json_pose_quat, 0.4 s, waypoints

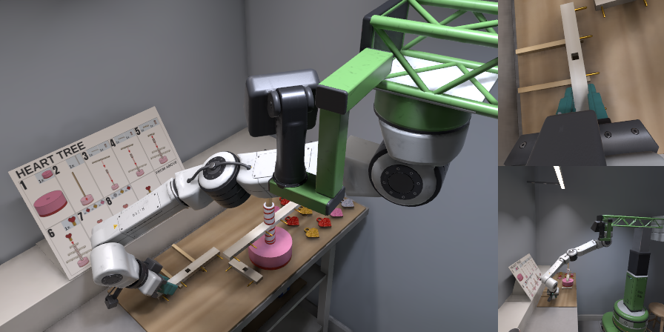R 836 159 31, -7 -57 -82, -99 14 -1, 25. Base. Camera 169 640 962, 50 -64 -58, -81 -59 -4
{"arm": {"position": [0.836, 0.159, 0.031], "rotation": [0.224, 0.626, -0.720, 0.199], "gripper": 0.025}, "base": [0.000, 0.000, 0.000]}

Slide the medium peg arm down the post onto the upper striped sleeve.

{"arm": {"position": [0.837, 0.159, 0.050], "gripper": 0.000}}
